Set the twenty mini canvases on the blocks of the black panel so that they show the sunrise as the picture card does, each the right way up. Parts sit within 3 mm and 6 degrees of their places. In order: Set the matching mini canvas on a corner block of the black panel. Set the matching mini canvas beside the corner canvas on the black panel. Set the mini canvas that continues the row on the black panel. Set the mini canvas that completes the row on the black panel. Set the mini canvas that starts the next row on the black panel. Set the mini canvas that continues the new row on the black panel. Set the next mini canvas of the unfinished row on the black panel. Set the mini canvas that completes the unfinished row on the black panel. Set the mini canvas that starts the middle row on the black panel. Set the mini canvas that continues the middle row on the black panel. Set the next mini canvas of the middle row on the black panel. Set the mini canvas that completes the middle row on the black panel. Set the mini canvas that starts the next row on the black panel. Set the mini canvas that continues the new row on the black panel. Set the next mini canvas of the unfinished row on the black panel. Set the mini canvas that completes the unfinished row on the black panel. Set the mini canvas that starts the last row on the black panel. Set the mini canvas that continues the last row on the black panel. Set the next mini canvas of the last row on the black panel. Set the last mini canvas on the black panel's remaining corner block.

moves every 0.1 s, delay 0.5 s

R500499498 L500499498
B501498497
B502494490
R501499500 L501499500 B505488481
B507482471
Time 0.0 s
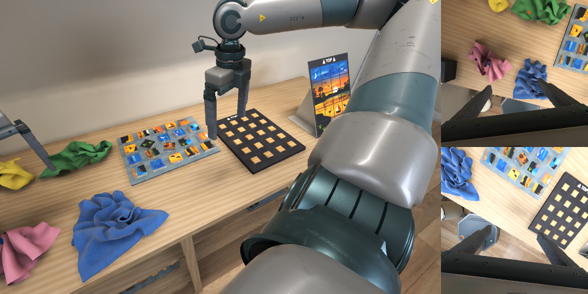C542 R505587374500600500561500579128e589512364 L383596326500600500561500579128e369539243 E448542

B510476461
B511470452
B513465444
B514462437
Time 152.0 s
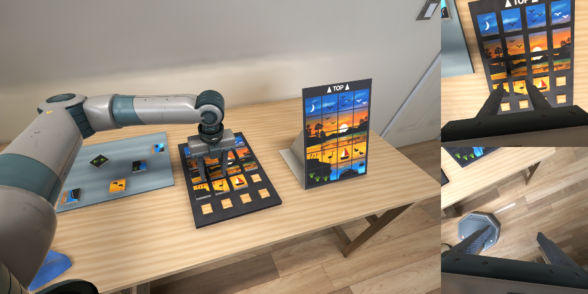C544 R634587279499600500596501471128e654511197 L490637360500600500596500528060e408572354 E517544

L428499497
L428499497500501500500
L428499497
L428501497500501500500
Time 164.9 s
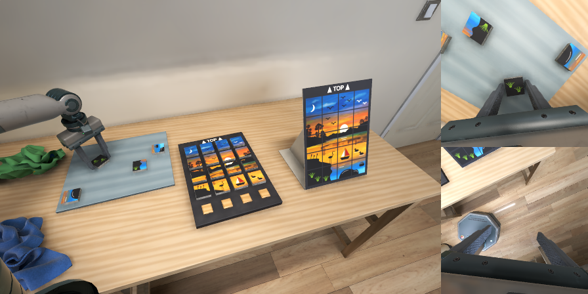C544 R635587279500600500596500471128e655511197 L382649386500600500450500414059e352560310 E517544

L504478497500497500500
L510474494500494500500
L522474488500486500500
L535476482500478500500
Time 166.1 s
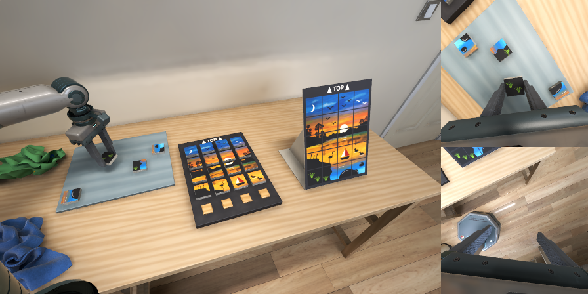C544 R635587279500600500596500471128e655511197 L399638379500600501485501401049e351558308 E517544

L565500467499457499500
L565500467499457499500e531510536
L566499468500458500500e536509540
L565498468500458500500
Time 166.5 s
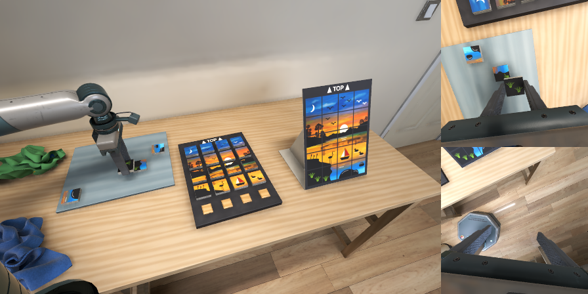C544 R635587279500600500596500471128e655511197 L420637369499600501531501405049e354559314 E517544

L565499467500458499500
L565499467499457499500
L565501467499457499500
L565502468499458499500
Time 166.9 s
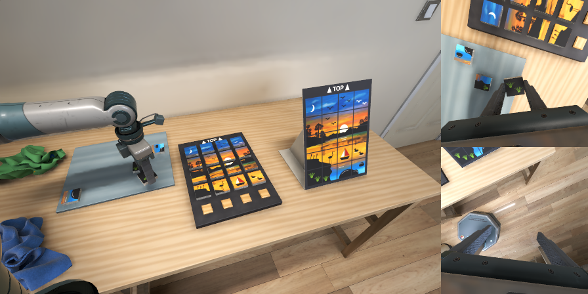C544 R634587279500600500596500471128e655511197 L441637359499600500571501429049e362562323 E517544

L562505470500460499500e564517535
L557508472500463499500
L546509476500469500500
L535509481500476499500
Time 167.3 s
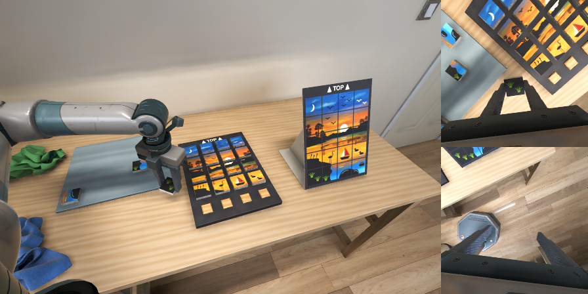C544 R634587279500600500596500471128e655511197 L462637349499600500595501469049e376565337 E517544

L521506488500485499500
hold
L503501497
hold
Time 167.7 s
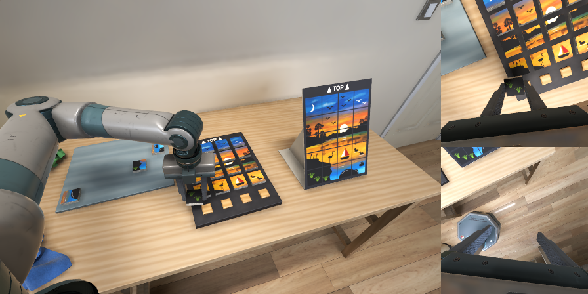C544 R634587279500600500596500471128e654511197 L481639339499600500599501512049e395571349 E517544

hold
hold
hold
L499499500
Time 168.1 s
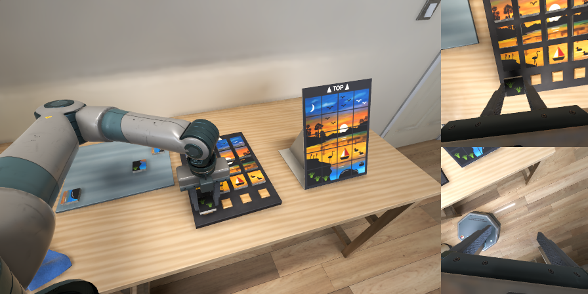C544 R634587279500600500596500471128e654511197 L489641336500600500596500528049e405575352 E517544

L498499500
hold
L498500500
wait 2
L499505500
L500511500
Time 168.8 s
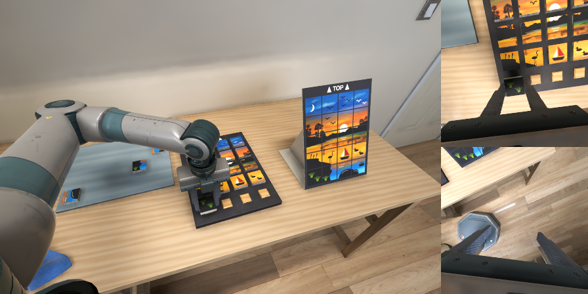C544 R634587279500600500596500471128e654511197 L489641336500600500596500529049e406576352 E517544

L500514500
L500513500
L499510500
L499508499
L499505499
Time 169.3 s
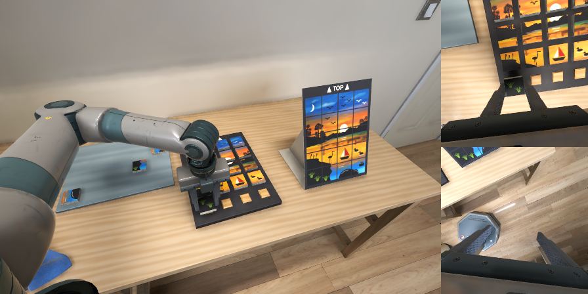C544 R634587279500600500596500471128e654511197 L489642336500600500596500529049e405576352 E517544

L499504499500500500510
L499501500500500500504
hold
hold
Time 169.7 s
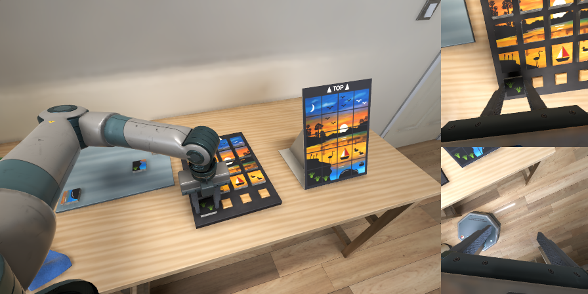C544 R634587279500600500596500471128e654511197 L489646336500600500596500529049e405579352 E517544

L499498500
L499493500
L499486500
L495480502
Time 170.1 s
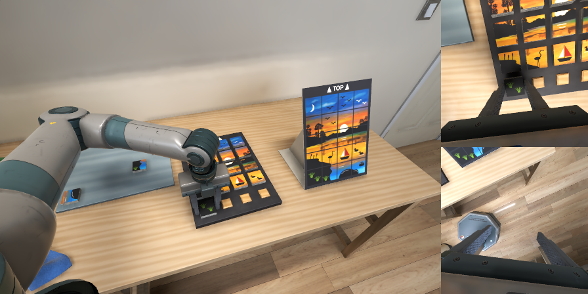C544 R634587279500600500596500471128e654511197 L489648336500600499596500529053e405579351 E517544

L489477506
L477478514
L466481522500500500507
L455487529
L448492534e448482475
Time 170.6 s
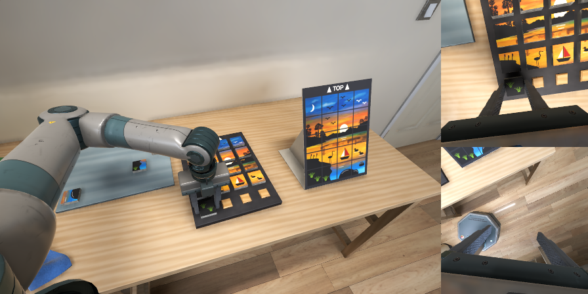C544 R634587279500600500596500471128e654511197 L489646336500600500596500529053e405579351 E517544

L443496537e448483471
L442497538
L441499538
L441499539
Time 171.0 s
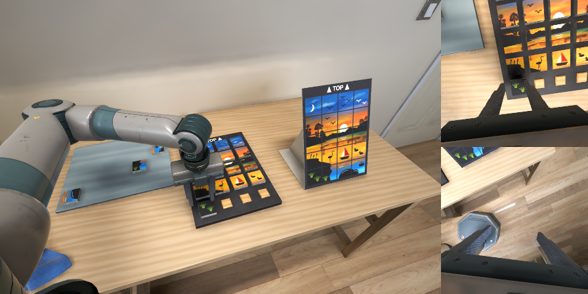C544 R634587279499600500596500471128e654511197 L483639340500600500596500529053e399574350 E517544

L441500539
L441499539
L442501539
L442504538
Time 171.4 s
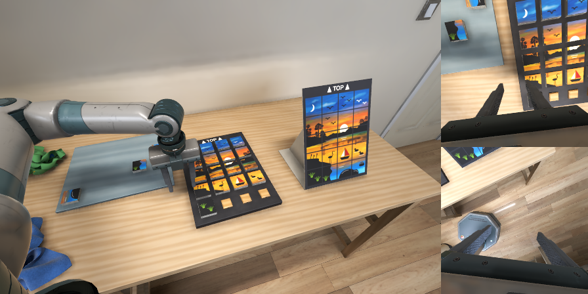C544 R634587279500600500596500471128e655511197 L466637351500600499596500529060e382568341 E517544

L445508536e482493482
L450512533
L459513527
L468513520
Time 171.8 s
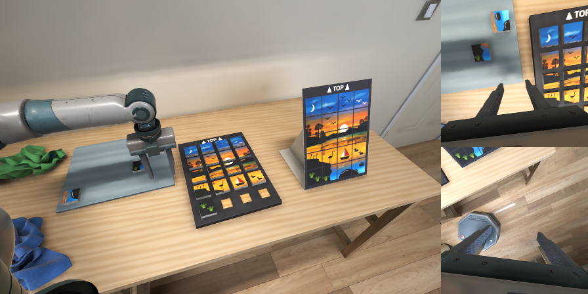C544 R634587279500600500596500471128e655511197 L448637364500600499596500529060e369565331 E517544

L480509512
hold
hold
hold
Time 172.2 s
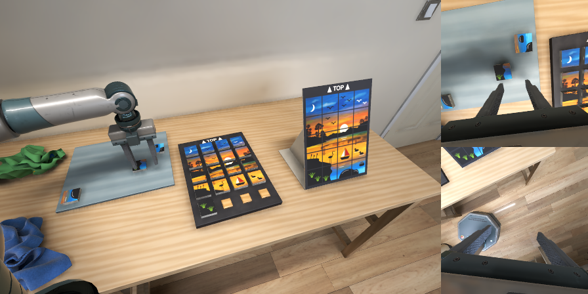C544 R634586279500600500596500471128e655511197 L430639376501600499596500528060e363563325 E517544

hold
hold
hold
L501499499
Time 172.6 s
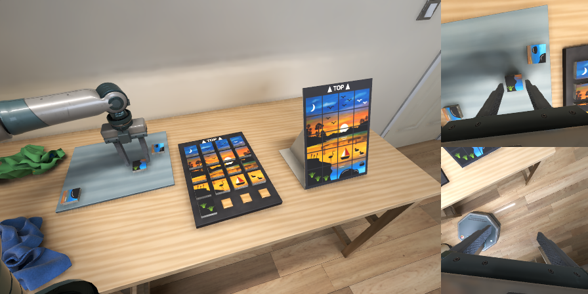C544 R634586279500600500596500471128e655511197 L422643381500600499596500529060e362563323 E517544

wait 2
L501505498
L501511497
L500515497
L500514498
L500510499
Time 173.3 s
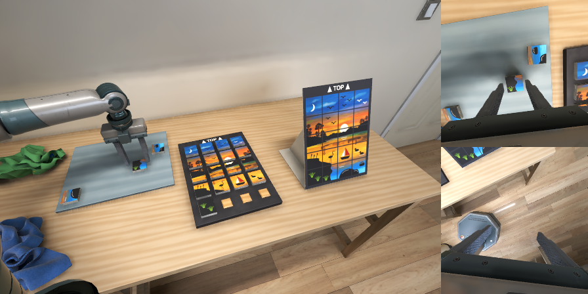C544 R634586279500600500596500471128e655511197 L422643381500600500596500529060e362563323 E517544

L500506500
hold
L500501499
hold
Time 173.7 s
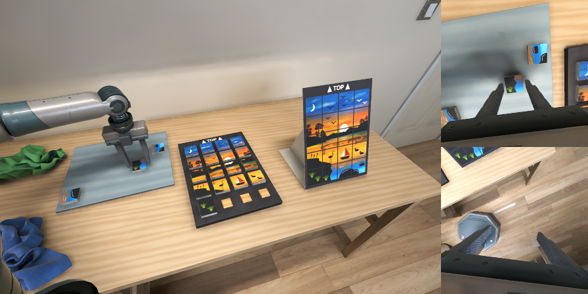C544 R634586279500600500596500471128e655511197 L422646381500600500596500529060e362564323 E517544

L500500499500500500485
hold
hold
L500499499500500500493
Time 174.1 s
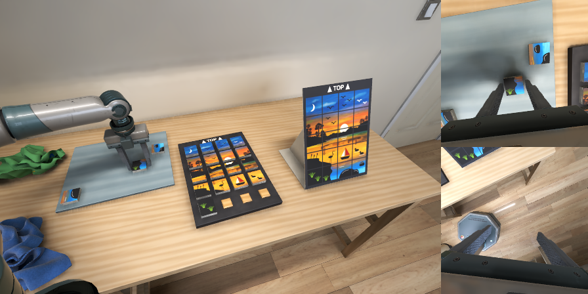C544 R634586279500600500596500471128e655511197 L422649381500600500596500529060e362565323 E517544

L500495499
L500489499
L501481498500500500504
L505476496
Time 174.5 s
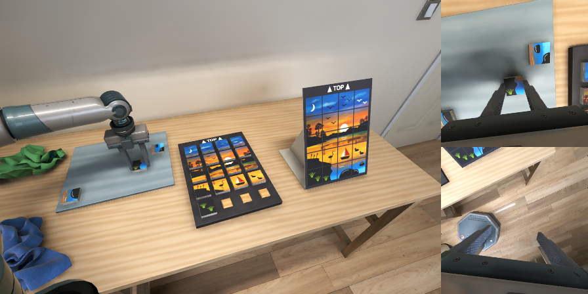C544 R634586279500600500596500471128e655511197 L422649381500600500596500529049e362565323 E517544

L514474492
L526475486
L540479480
L551485474
L558492470500500500500e523503524
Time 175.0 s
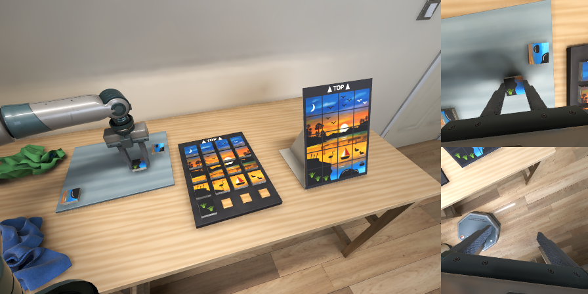C544 R634586279500600500596500471128e655511197 L423646381500600499596500529049e362565323 E517544

L561496468e529504528
L562498468
L562499468
L562499468
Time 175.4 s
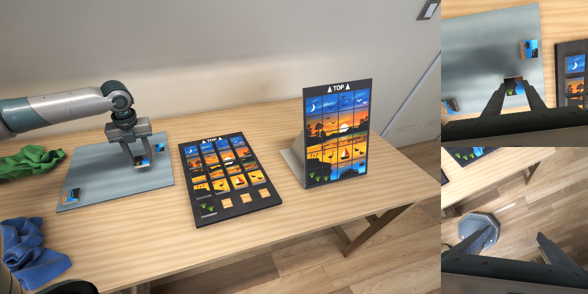C544 R634586279500600500596500471128e655511197 L430639377500600500596500529049e363563325 E517544

L562499468
L562499468
L562499468e554510531
L562500467e558509530
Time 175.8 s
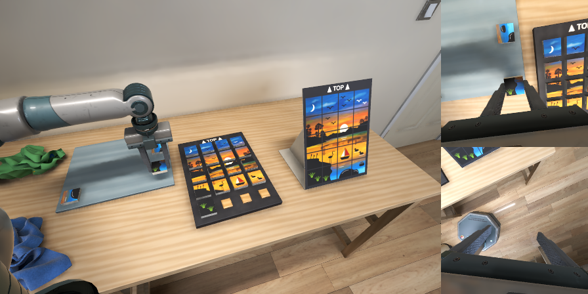C544 R634587279500600500596500471128e655511197 L449637368499600500596501529049e371565333 E517544

L562501468e561509528
L560504468e562512524
L557507470e561513520
L550509474
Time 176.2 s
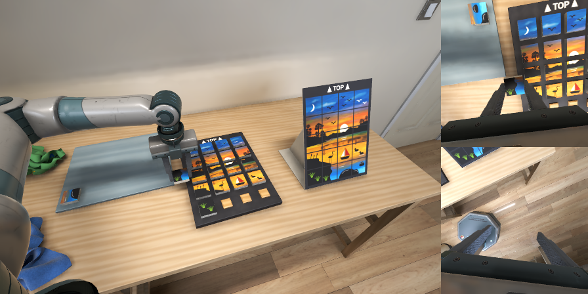C544 R634587279500600500596500471128e655511197 L469637358500600500596500529049e385568343 E517544

L540509479
L527507485
L514504491
hold
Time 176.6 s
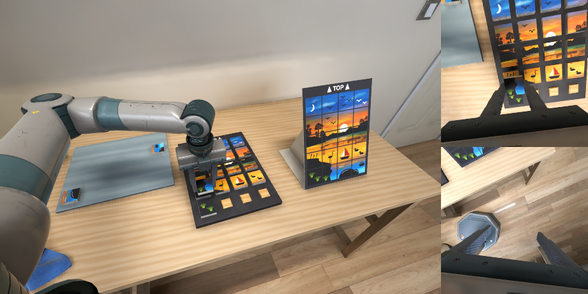C544 R634587279500600500596500471128e654511197 L489638348499600500596501529049e404571353 E517544

hold
hold
hold
hold
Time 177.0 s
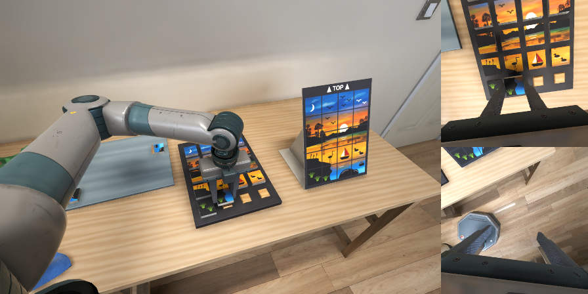C544 R634587279500600500596500471128e654511197 L503640341499600500596501529049e420575357 E517544

hold
hold
L498500500
hold
hold
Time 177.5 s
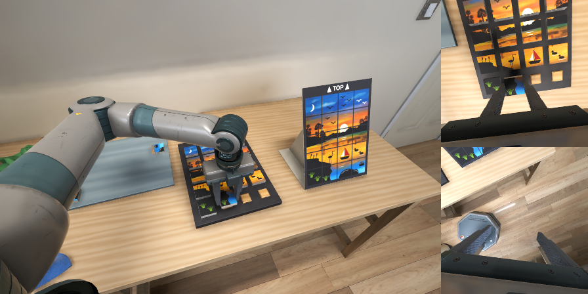C544 R634587279500600500596500471128e654511197 L505641340500600500596500529049e421576357 E517544

hold
L499505499
L500511499
L500514499
L500513500
L499510500
L499507499
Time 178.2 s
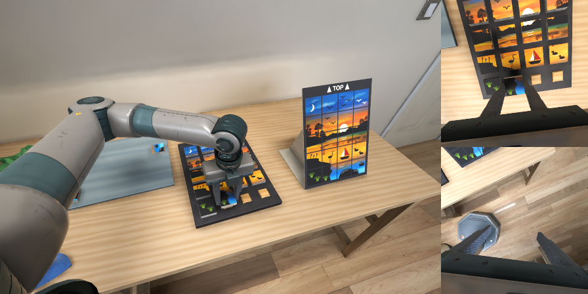C544 R634587279500600500596500471128e654511197 L504641340500600500596500529049e421576357 E517544

L499505499
L499503499500499500510
L499501500500499500505
hold
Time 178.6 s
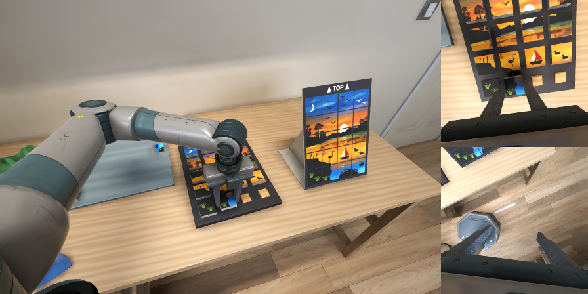C544 R634587279500600500596500471128e654511197 L505645340500600500596500529049e421578356 E517544

hold
L499498499
L499492499
L498486499
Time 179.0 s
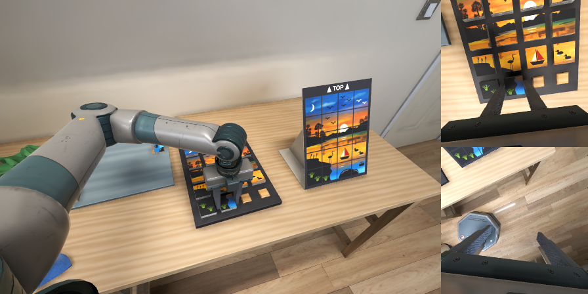C544 R634587279500600500596500471128e654511197 L505647340500600500596500529054e421580356 E517544

L493480500
L486477500
L472478501
L458481502500500500506
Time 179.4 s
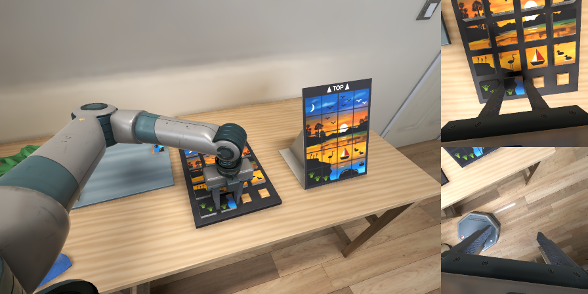C544 R634587279500600500596500471128e654511197 L505647340500600499596501529054e421580356 E517544

L444487503e442485484
L435492503e433487477
L430496503e428486471
L428498502
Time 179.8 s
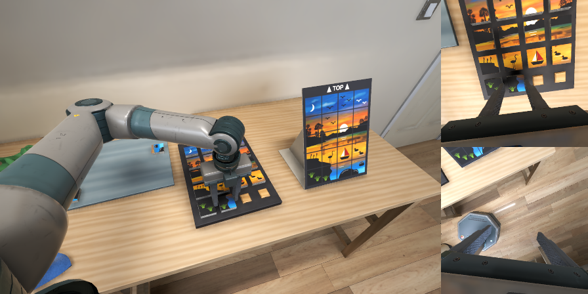C544 R634587279500600500596500471128e654511197 L502641340500600500596500529054e420577356 E517544

L427499503
L427499503
L427500503
L427500503
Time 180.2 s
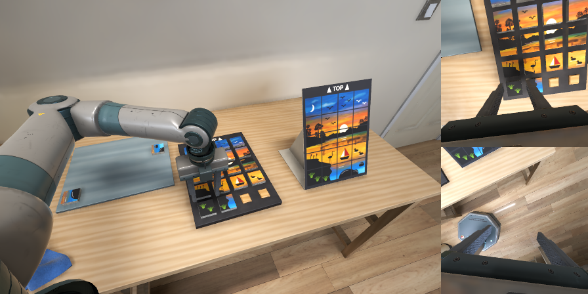C544 R634587279500600500596500471128e654511197 L485638341500600500596500529060e404573352 E517544

L428499503
L428499503
L428499503
L427499503
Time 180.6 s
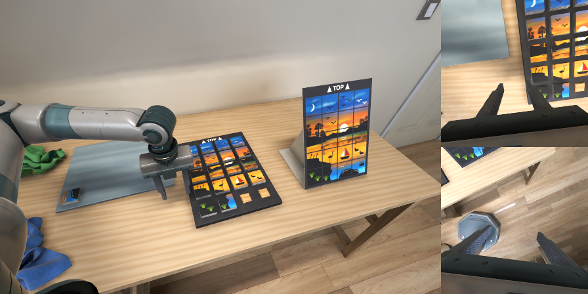C544 R634586279500600500596500471128e655511197 L462637343500600500596500529060e380568340 E517544

L427499503
L427499503
L428499503
L428499503
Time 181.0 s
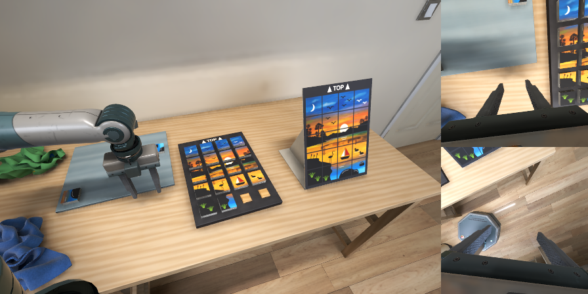C544 R634586279500600500596500471128e655511197 L439637344500600499596500529060e360564321 E517544

L428501503
L428503503
L432508503e489488463
L437512502e492493470
